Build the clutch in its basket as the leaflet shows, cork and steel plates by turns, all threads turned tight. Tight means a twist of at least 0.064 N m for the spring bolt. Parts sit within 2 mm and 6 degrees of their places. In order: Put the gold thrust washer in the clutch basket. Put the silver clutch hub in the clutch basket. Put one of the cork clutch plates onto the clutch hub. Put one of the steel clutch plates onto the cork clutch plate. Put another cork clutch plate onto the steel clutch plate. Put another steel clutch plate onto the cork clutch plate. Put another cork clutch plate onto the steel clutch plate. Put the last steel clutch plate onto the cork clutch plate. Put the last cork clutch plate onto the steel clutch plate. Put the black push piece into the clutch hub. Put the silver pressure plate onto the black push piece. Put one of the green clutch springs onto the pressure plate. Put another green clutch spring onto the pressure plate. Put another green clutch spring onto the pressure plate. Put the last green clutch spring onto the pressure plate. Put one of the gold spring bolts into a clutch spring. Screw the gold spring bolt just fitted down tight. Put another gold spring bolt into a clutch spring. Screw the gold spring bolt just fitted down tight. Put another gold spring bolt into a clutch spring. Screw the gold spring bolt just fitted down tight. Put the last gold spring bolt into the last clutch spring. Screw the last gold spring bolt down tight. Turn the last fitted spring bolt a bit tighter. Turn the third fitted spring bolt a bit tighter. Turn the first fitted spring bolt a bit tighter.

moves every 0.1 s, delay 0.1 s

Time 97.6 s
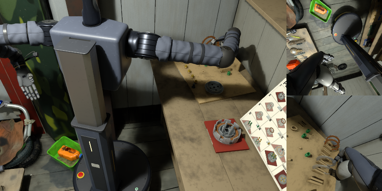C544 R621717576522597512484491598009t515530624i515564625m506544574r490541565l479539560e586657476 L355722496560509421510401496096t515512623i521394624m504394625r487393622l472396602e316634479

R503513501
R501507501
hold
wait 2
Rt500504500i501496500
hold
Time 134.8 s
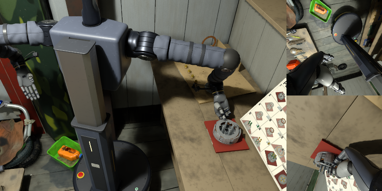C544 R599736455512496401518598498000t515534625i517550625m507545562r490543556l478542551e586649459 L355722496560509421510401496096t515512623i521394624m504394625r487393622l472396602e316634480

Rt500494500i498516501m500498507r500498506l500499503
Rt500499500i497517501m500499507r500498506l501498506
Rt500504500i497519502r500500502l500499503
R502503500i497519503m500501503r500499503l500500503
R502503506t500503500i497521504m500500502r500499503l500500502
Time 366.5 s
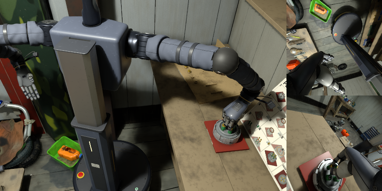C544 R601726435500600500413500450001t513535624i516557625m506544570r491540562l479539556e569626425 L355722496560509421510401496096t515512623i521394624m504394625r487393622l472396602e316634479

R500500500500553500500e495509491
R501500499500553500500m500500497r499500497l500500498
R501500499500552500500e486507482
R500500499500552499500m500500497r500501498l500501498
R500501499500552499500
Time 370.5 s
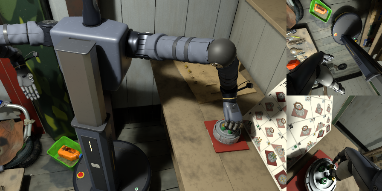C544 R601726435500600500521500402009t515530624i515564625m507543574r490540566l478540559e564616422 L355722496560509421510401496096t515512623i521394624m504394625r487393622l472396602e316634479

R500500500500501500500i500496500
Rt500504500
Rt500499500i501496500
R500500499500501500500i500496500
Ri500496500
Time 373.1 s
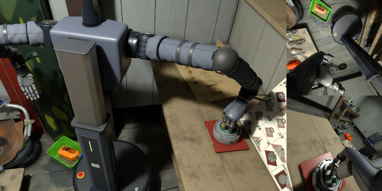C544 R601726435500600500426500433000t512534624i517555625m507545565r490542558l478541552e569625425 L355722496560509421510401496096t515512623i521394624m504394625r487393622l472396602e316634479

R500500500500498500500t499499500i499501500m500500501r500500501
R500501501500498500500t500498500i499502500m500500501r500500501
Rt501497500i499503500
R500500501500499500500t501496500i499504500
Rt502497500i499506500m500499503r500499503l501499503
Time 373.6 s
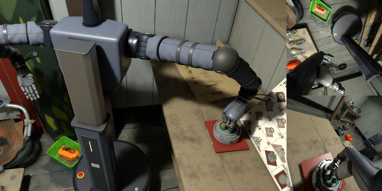C544 R601726435500600500427500431005t511532624i516558625m507545565r490542558l478540552e569625425 L355722496560509421510401496096t515512623i521394624m504394625r487393622l472396602e316634479

Rt503499500i499506499m500499505r500499505l501499504
Ri499504500m499501504l500499503
R500500499500497500500i500501500m499501503r500499504l500500502
R500500499500481500500t501501500m500500502r500500502l500500502
R500500500500464500500m500500502r500500502e494491495
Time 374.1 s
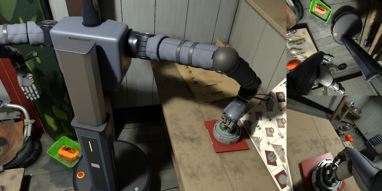C544 R601726435500600500432500426011t514529624i515565625m506545571r491540564l478539557e569624425 L355722496560509421510401496096t515512623i521394624m504394625r487393622l472396602e316634479

R499499500500457500500m500500502l500500502
R499499500500459500500m500500502
R500500500500475500500
R500500500500492500500m500499501
hold
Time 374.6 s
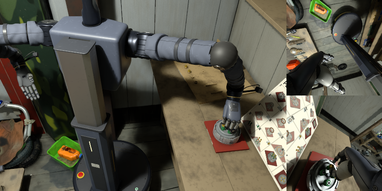C544 R601726435500600500488500401009t515530624i515564625m506544573r490541566l478539559e566619424 L355722496560509421510401496096t515512623i521394624m504394625r487393622l472396602e316634479

hold
R500500501500501499500t500503500i500497500
R500500501500502499500t500504500i500496500
R500500500500502500500i500496500
R500500500500503500500t500503500i500496500
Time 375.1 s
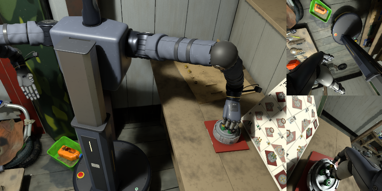C544 R601726435500600500487500401005t515532624i516562625m506543574r490541566l478539559e567619424 L355722496560509421510401496096t515512623i521394624m504394625r487393622l472396602e316634479

R500500500500503500500t500499500i500496500
R500500500500502500500i500496500
R500500500500503500500t501505499i501496499
R500500500500505500500t501508498i501494497m500500499r500500499l501500499
R500501500500510500500t501508498i501494497m500500498r500500498e501506499
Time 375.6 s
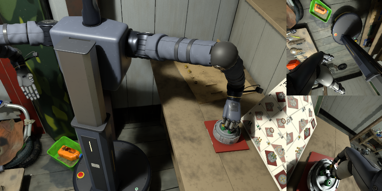C544 R601726435500600500482500402003t515533624i516558626m506543574r490541566l478539559e567619424 L355722496560509421510401496096t515512623i521394624m504394625r487393622l472396602e316634479

R500500500500515500500t501508498i501493498m500500497r500500497l500500498
R500500500500516500500t501509498i501492498m500500497
R500500500500516500500t502510497i502491497m500500497r499500498l500501498
R500500500500517501500t503511497i502490497r499500498
R500500500501517501500t504513496i502489496m500500498l500501498
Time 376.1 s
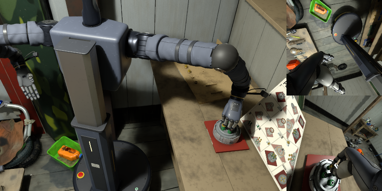C544 R601726435500600500454500411001t513534624i517557625m506544570r490541562l479540556e569623425 L355722496560509421510401496096t515512623i521394624m504394625r487393622l472396602e316634479

R500500500501517500500
R500501500500516500500t505515495i501487495m500500498r500501499e501506499
R500500500500510500500t506516495i501486495r500501498l501500499
R500500501500503500500t508517494i502485494
Rt509519494i503484494m500500499
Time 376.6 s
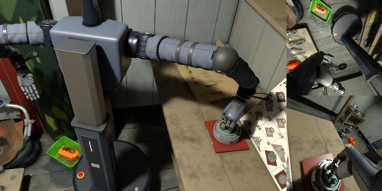C544 R601726435500600500433500425000t511535624i516556625m507544567r490541560l479541554e569625425 L355722496560509421510401496096t515512623i521394624m504394625r487393622l472396602e316634479

Rt510520493i503484493l500500499
Rt507515495i501487495
R500501500500501500500t502505499i500495499
R500501500500502500500t499499500i499501500m500500501l500500501
R500500500500505500500t500498500i500502500
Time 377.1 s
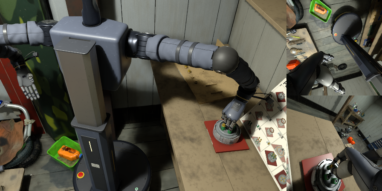C544 R601726435500600500433500426001t511534624i517556625m507544566r490542559l478541553e569625425 L355722496560509421510401496096t515512623i521394624m504394625r487393622l472396602e316634479

R500501501500507500500t500497500i499503500
Rt501496500i500504500
R500500500i499503500
Rt500499500
hold
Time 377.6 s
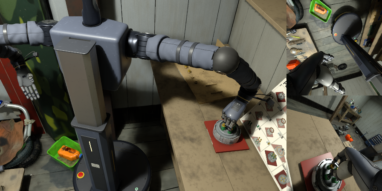C544 R601726436500600500428500430008t511530624i516561625m507544567r490542559l478541554e569625425 L355722496560509421510401496096t515512623i521394624m504394625r487393622l472396602e316634479

R500500500500497500500t502500500i500501500m500500502r500499503l501500502
R500500499500482500500t503500500i499502500m500499504r500498503l500500502
R499500499500465500500t503500500r500498503e495491497
R499499500500458500500t502500500m500499503r500499503l500500502
R500499500500460500500m500500502
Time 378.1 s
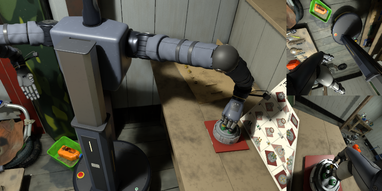C544 R601726435500600500458500409008t514530624i515563625m507543571r490539563l478541556e568623424 L355722496560509421510401496096t515512623i521394624m504394625r487393622l472396602e316634479

R500500501500475500500m500500502e495493496
R500500501t501500500m500501502r500501501l501500501
Rr500501501
Rr500501501l500499501
Rt500503500i500496500r500500501l500499501
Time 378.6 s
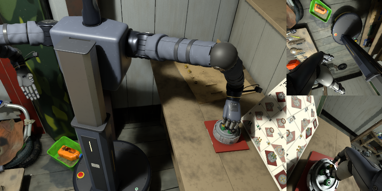C544 R601726435500600500487500401008t515530624i515564625m507543574r490540565l479540558e566620423 L355722496560509421510401496096t515512623i521394624m504394625r487393622l472396602e316634479

Rt500504500i500495500
Rt500504500i501495500
Rt500504500i501495500
Rt500499500i500499500
Rt501506498i501493497m500500499r500500499
Rt501507498m500500498r500501498l501500499
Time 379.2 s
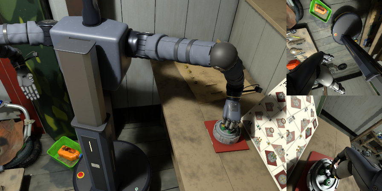C544 R601726435500600500486500401003t515533624i516559626m507543574r490540566l478539559e566620423 L355722496560509421510401496096t515512623i521394624m504394625r487393622l472396602e316634479

Rt500508498i501492498m500500497l501500498
Rt500509498i501492498r500500498
Rt501510497i502491497m500500498r500500498l500500498
Rt501511497i502489497m500500498r500500497
Rt501512496i502488496m500500498r500501498l500500498
R501500500500502500500
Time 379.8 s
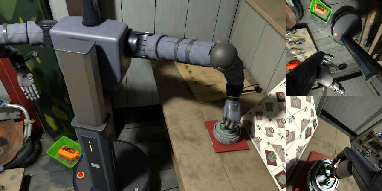C544 R601726435500600500486500401001t515535624i516557626m507544570r490541562l479540556e566620423 L355722496560509421510401496096t515512623i521394624m504394625r487393622l472396602e316634479

Rt501514496i502486495m500500498r500501499l500501499
R500501500500502500500t502516495i503485494r500500499l500501499
R500501500500502499500
R500500500500502500500t502518494i503483493m500500499r500500498l500500499
R501501500501502500500t502519493i502482492m500501498
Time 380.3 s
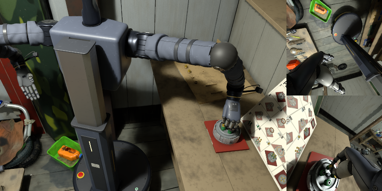C544 R601726435500600500482500402000t516535624i518556626m507544568r490541560l478541554e567620423 L355722496560509421510401496096t515512623i521394624m504394625r487393622l472396602e316634479

R501501500501502500500t502520492i502481492
R501500500500502500500t502521492i502480491r500501499l501500499
Rt502522491i500479490m500500499
Rt502523491i498478490l500501499
Rt505524490i503477490m500500499r499500499l500501499
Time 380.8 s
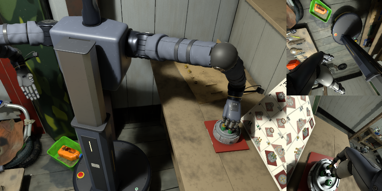C544 R601726435500600500479500402000t514535624i517556625m507545565r490542558l479540553e567620423 L355722496560509421510401496096t515512623i521394624m504394625r487393622l472396602e316634479

Rt506525489i504477489
R499501500500505500500t506527488i504476488m500500499r500501499l500500499
R499501500500512500500
R500501500501514500500t506528488i505475488m500500498r500501499
R500501500501514500500
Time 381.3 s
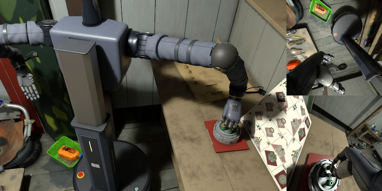C544 R601726435500600500466500406000t513535624i516555625m507545564r490543557l478541552e568621424 L355722496560509421510401496096t515512623i521394624m504394625r487393622l472396602e316634479

R499501501500515500500
R499501501500515500500
R499501501500514501500
R499501501500513501500t511528488r500500499l500501499e501507499
R499501501501508500500
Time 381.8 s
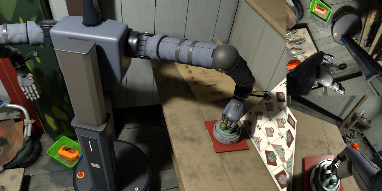C544 R601726435500600499442499418000t511535624i517555625m507545563r490543557l478542551e569624425 L355722496560509421510401496096t515512623i521394624m504394625r487393622l472396602e316634479

R499501501501503500500
hold
Rt513529487i504477488
Rt510522492i503482492
R500501501500501500500t504508498i501494498
R500501501500503500500t500499500i500501500
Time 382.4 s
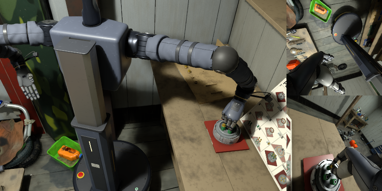C544 R601726435500600500440500420000t511535624i517555625m507545563r490543556l478542551e569624424 L355722496560509421510401496096t515512623i521394624m504394625r487393622l472396602e316634479

R500501501501510500500t500498500i500502500
R500500501501515500500t500497500i499503500
R500500501500510500500t501496500i499504500
Rt503496500i499506500m500501504r500498503l501498503
R500500500500501500500t503498500i498506500m500499504r500498506l501497505
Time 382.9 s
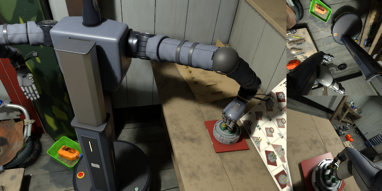C544 R601726436500600500428500430008t511530624i516561625m507545564r490542557l478541551e569625425 L355722496560509421510401496096t515512623i521394624m504394625r487393622l472396602e316634479

Rt503500500i499503500m499499508r500498506l500499503
R500498500t502499500i499502500m499500505r500500502l500499505
R499487501m500501504r500500502
R499476504500501500500m500500502r500500502l501499504
R495474518500504500500m500500502l501500502
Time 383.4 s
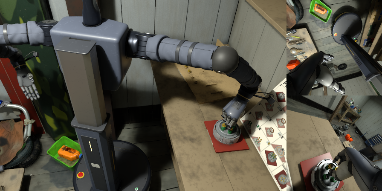C544 R601722436500600500428500431011t514529624i515566625m506544571r490541563l478539558e568624424 L355722496560509421510401496096t515512623i521394624m504394625r487393622l472396602e316634479

R491478535500508500500m500500502r500500502e500500500
R489485546500510500500m500500502r500500502e506506505
R488491551500511500500e511508511
R488494553500512500500t501500500e513510514
R487495553500512501500e514512516
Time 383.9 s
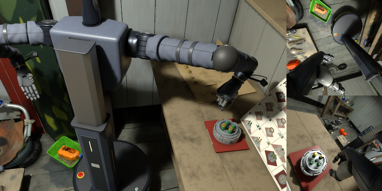C544 R595713461501600500416501446011t515528624i515566625m506544574r490541566l479539560e571625427 L355722496560509421510401496096t515512623i521394624m504394625r487393622l472396602e316634479

R487496552500511501500e515513519
R488497552501511500500e514514519
R488499552501512500500
R487500553501512500500
R487502552500511500500
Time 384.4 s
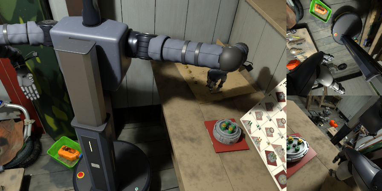C544 R588711491500600500406500466011t515528624i515566625m506544574r490541566l479539560e579633439 L355722496560509421510401496096t515512623i521394624m504394625r487393622l472396602e316634479

R488503552500511500500
R488505552501512500500
R487506552501512500500
R487508551501511500500
R488509551501511500500
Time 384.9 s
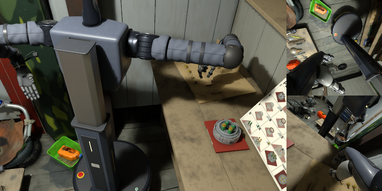C544 R580714520500600500401500488011t515528624i515566625m506544574r490541566l479539560e585642456 L355722496560509421510401496096t515512623i521394624m504394625r487393622l472396602e316634479

R488511551500512500500
R488512551500511500500
R488513551501511499500
R488513550501511499500e499514535
R488514548501511500500e497512535
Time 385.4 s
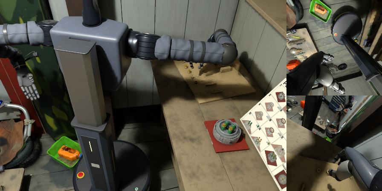C544 R574720545500600499400500508011t515528624i515566625m506544574r490541566l479539560e587650472 L355722496560509421510401496096t515512623i521394624m504394625r487393622l472396602e316634479

R490514545501510500500e496510535
R493517531501507499500e496510526
R496517516501504499500e496511513
R499511505e498506505
hold
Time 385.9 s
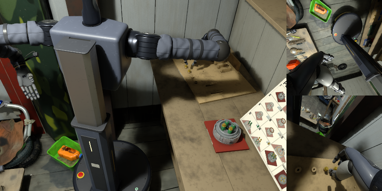C544 R570729563500600500402500521011t515528624i515566625m506544574r490541566l479539560e584657488 L355722496560509421510401497096t515512623i521394624m504394625r487393622l472396602e316634479

R500500500
R500500500
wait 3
R501500500
hold
hold
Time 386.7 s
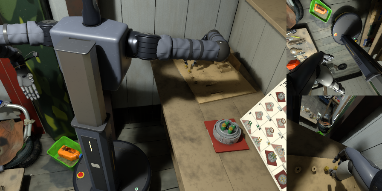C544 R570729563500600500402500521011t515528624i515566625m506544574r490541566l479539560e584657488 L355722496560509421510401496096t515512623i521394624m504394625r487393622l472396602e316634479

R500508500
R500516501
R500520501499499500500
R500519500
R500516500500500500500
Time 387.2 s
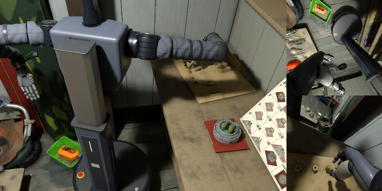C544 R570736563500600499402500520011t515528624i515566625m506544574r490541566l479539560e583660491 L355722496560509421510401496096t515512623i521394624m504394625r487393622l472396602e316634479

R500512500
R500506500
hold
hold
Rt500503500i501496500
Rt500504500i501495500
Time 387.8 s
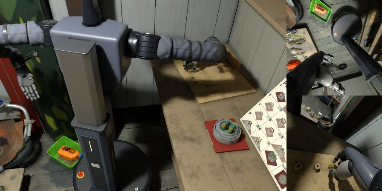C544 R570740563500600500402500520011t515528624i515566625m506544574r490541566l479539560e583662491 L355722496560509421510401496096t515512623i521394624m504394625r487393622l472396602e316634479

Ri501495500
Rt500503500i500495500
Rt500503500i500495500
Rt499503500i500495500
Rt500501500i500498499
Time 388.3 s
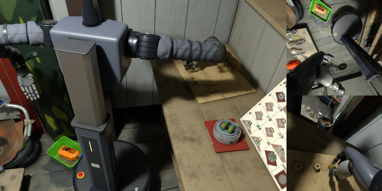C544 R570740563500600500402500520003t515533624i516559626m506544574r490541566l479539560e583662491 L355722496560509421510401496096t515512623i521394624m504394625r487393622l472396602e316634479

Rt500505499i501494498m500500499r500500499l500500499
R500499500t501506498i501493497m500500497r500500497l500500498
R500492500t501508498i501492498l500500497
R500484500t501509497i502491497m500500497r500500497
R500480500t501510497i502490497m500500497r500500497l501501497
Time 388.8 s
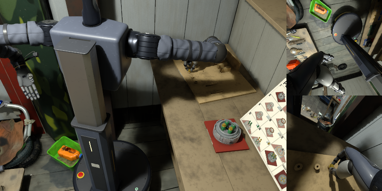C544 R570739563500600500402500520002t515534624i516557625m506544572r490541563l479539558e583661491 L355722496560509421510401496096t515512623i521394624m504394625r487393622l472396602e316634479

R500481500t501511497i502489496m500500497
R500489500m500500497r500500497l501501498
Rm500500497l500500498
R500500500m500500497r500501497l500500498
hold
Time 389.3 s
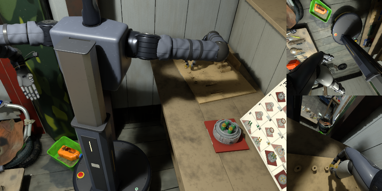C544 R570732563500600500402500520001t515534624i517556625m507544567r490541559l479540554e584658489 L355722496560509421510401496096t515512623i521394624m504394625r487393622l472396602e316634479

Rm500500497l500501498
hold
R502499493500498500500t502511496m500501498r499501499
R506498481500495500500
R509496468500491500500
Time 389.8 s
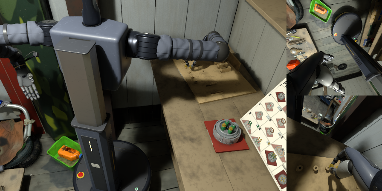C544 R571731561500600500402500518001t515535624i517557625m507545563r490542557l478541551e584658488 L355722496560509421510401497096t515512623i521394624m504394625r487393622l472396602e316634479

R512494458500488500500
R514493452500487500500
R515493449500486501500
R515493449500486501500
R515493449499486500500
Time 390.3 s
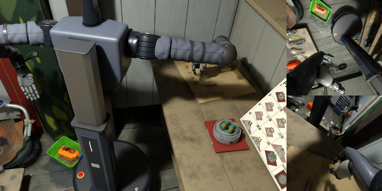C544 R579728533500600501400500492001t515535624i517557625m507545563r490542556l478541551e587650469 L355722496560509421510401496096t515512623i521394624m504394625r487393622l472396602e316634479

R515493449499486500500
R515493449499486500500
R515493449499486500500
R515493449500486500500
R516493449500486500500
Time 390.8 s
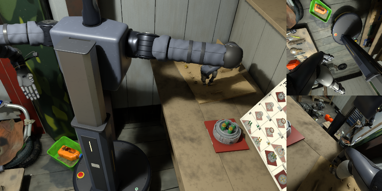C544 R587724508500600500405500468001t515535624i517557625m507545563r490542556l478541551e585642456 L355722496560509421510401496096t515512623i521394624m504394625r487393622l472396602e316634479

R515493449499485501500
R515493449499485500500e491486476
R515493450499486500500
R515493450500486500500
R515493449500486500500
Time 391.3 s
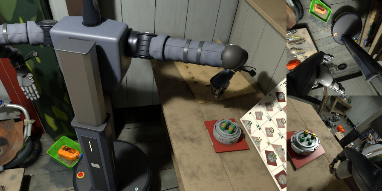C544 R596720476500600501420500441001t515535624i517557625m507545563r490542556l478541551e579631439 L355722496560509421510401496096t515512623i521394624m504394625r487393622l472396602e316634479

R515493449499486500500
R515493449499486500500e486485481
R515493450499486500500e486487482
R514494452500487500500e486487484
R511500462500489500500
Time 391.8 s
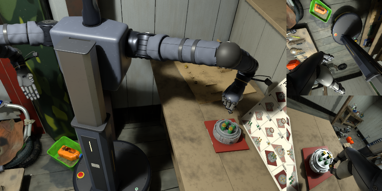C544 R604716451499600500436500423001t515535624i517557625m507545563r490542556l478541551e573623430 L355722496560509421510401496096t515512623i521394624m504394625r487393622l472396602e316634479

R507510478499493500500
R503513491
R501508498
hold
hold
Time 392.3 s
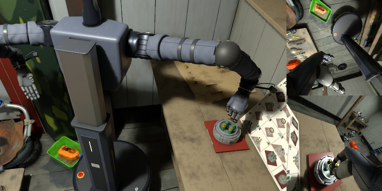C544 R606720442499600500443499418001t515535624i517557625m507545563r490542556l478541551e571622429 L355722496560509421510401496096t515512623i521394624m504394625r487393622l472396602e316634479

hold
hold
Rt503511497r500501499l500501500
R500500501
hold
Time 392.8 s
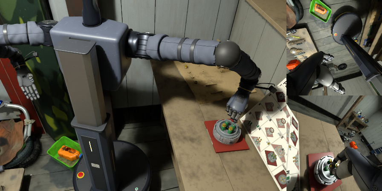C544 R606720442499600499443499418001t516534624i517556625m507545563r490543556l478542551e571622429 L355722496560509421510401496096t515512623i521394624m504394625r487393622l472396602e316634479

hold
hold
R500503500501500499500
R500507500
R499507500
